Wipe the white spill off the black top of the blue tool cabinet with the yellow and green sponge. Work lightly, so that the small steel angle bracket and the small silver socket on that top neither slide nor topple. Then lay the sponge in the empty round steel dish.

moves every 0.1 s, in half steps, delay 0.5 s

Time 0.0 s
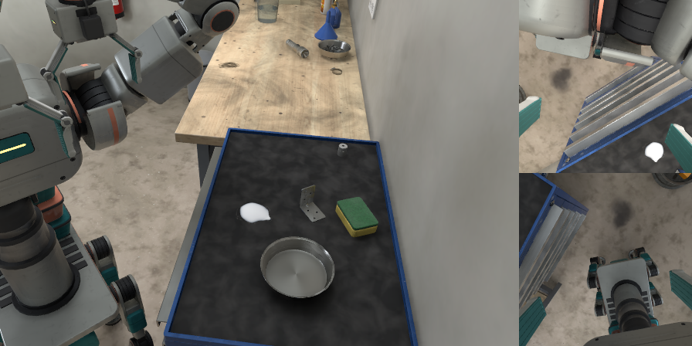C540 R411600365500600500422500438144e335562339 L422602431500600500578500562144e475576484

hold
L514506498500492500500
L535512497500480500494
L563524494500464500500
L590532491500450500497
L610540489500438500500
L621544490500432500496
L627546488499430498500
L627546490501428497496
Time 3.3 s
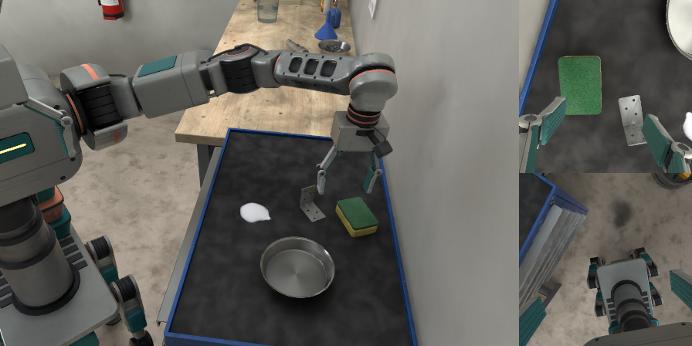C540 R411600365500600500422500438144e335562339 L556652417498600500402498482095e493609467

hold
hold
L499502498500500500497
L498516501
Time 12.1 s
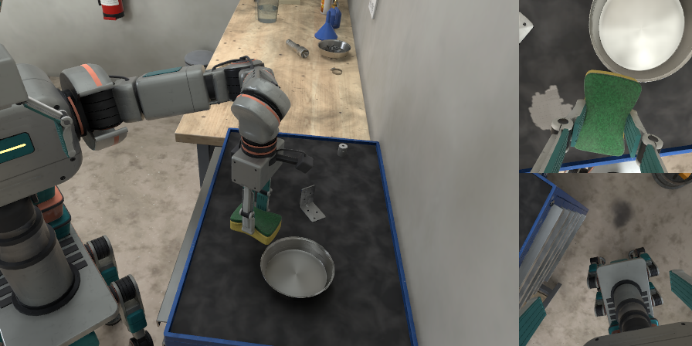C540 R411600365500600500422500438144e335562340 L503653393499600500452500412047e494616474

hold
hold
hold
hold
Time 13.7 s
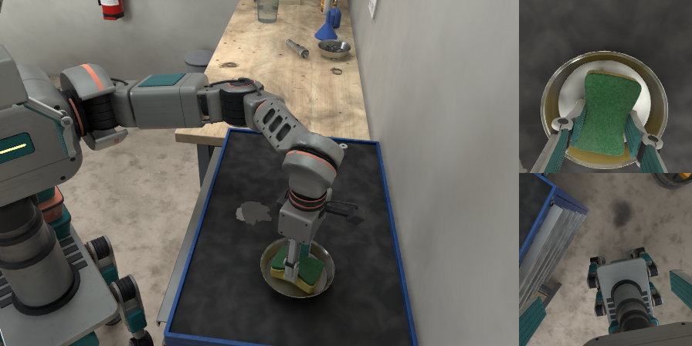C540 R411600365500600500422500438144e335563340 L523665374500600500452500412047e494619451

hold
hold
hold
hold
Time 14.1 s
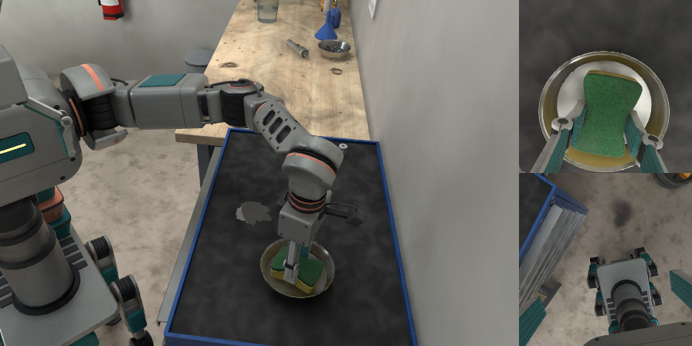C540 R411600365500600500422500438144e335563339 L523665374500600500452500412047e494619451

L500496500
L498484501
L499466503500500500505
L495442504
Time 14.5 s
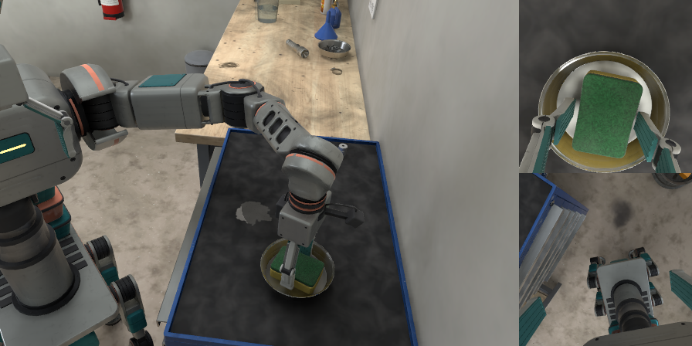C540 R411600365500600500422500438144e335563339 L523666374500600500452500412076e494619451

L490422508500500500516
L480408515
L468406525500500500512
L460414532
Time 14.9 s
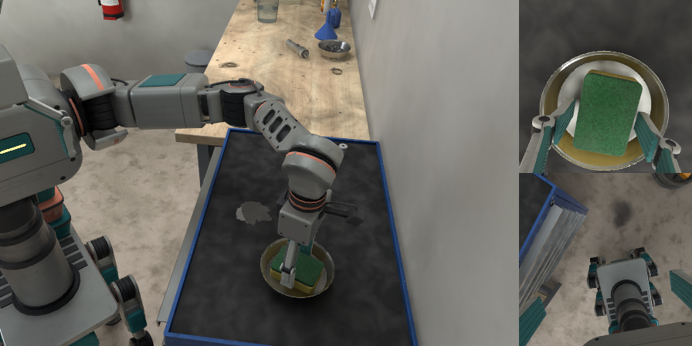C540 R411600365500600500422500438144e335563340 L523664375500600500452500412076e494619451

L457428535501500502506
L461446530
L471464522
L484480514
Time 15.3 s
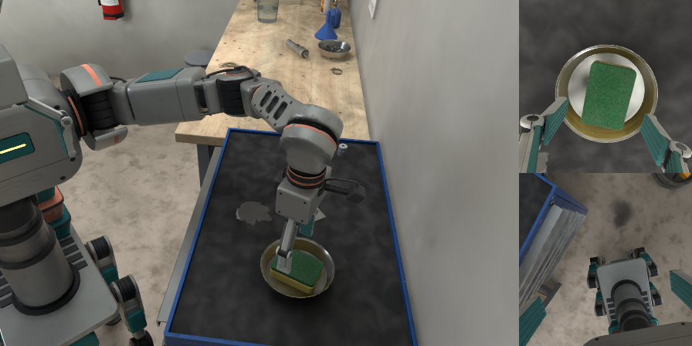C540 R411600365500600500422500438144e335563340 L520649377500600500452500412104e492609452

hold
hold
hold
hold
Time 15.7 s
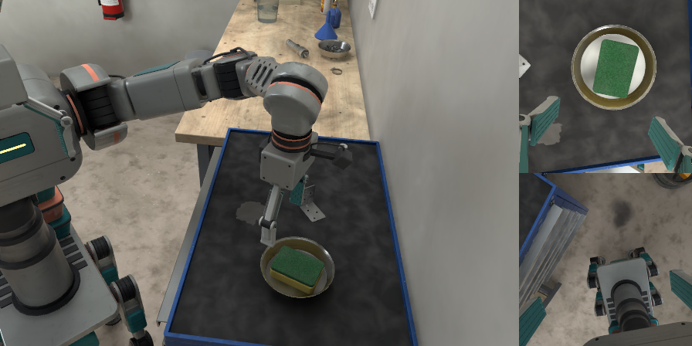C540 R411600365500600500422500438144e335563339 L513638382500600499452500412110e491603458

hold
hold
hold
hold
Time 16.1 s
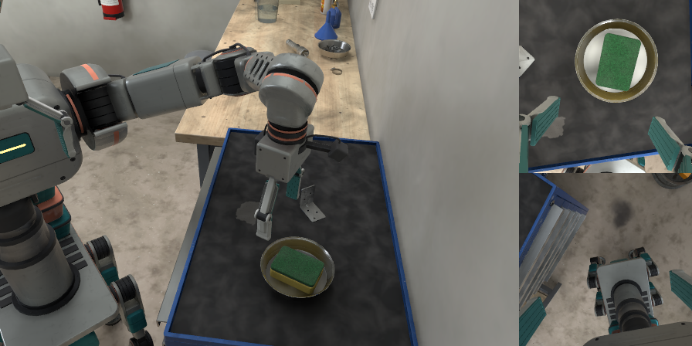C540 R411600365500600500422500438144e335563340 L512637383500600500452500412110e491603459

hold
hold
hold
hold
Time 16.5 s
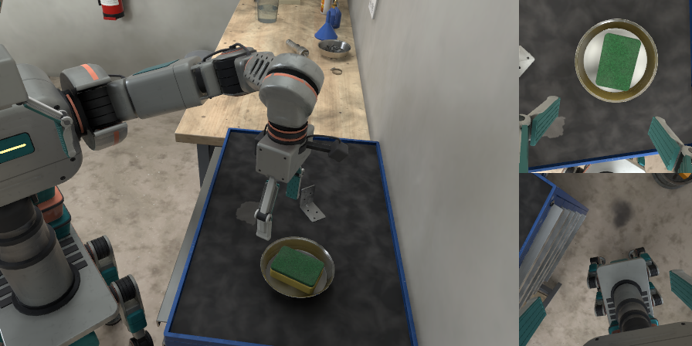C540 R411600365500600500422500438144e335563340 L512637383499600500452500412110e491603458

hold
hold
hold
hold
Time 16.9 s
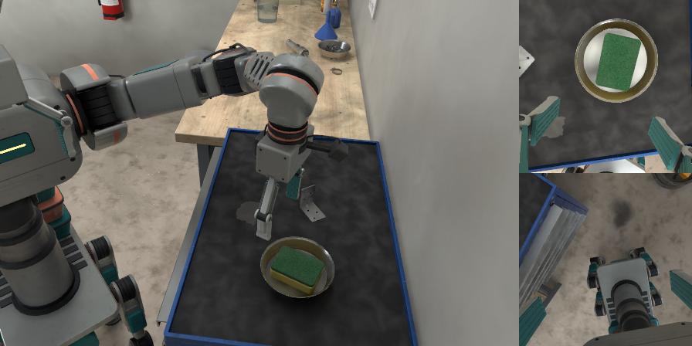C540 R411600365500600500422500438144e335563340 L512637383499600500452500412110e491603458

hold
hold
hold
hold
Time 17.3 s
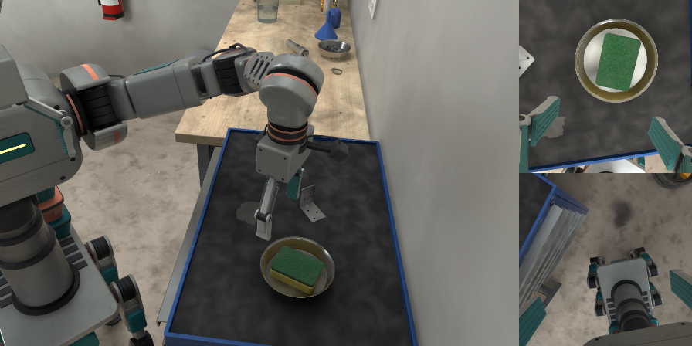C540 R411600365500600500422500438144e335563340 L512637383499600500452500412110e491603458

done
